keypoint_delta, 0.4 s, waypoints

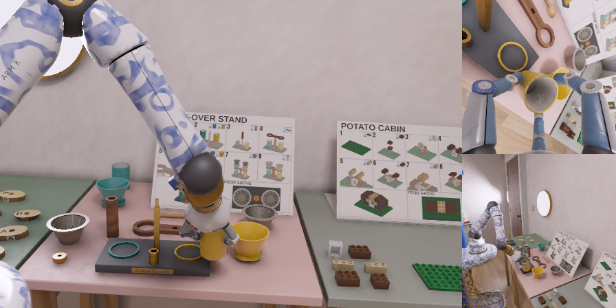R -15 429 811, 9 75 65, 92 -32 24, 58, tips 0 -38 147, 31 18 146, -33 19 146. Base. Camera 537, 2 30 95, 100 -5 0

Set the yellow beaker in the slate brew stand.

R450506536511494504484504497t500507498i497498499m506494498 B500500500
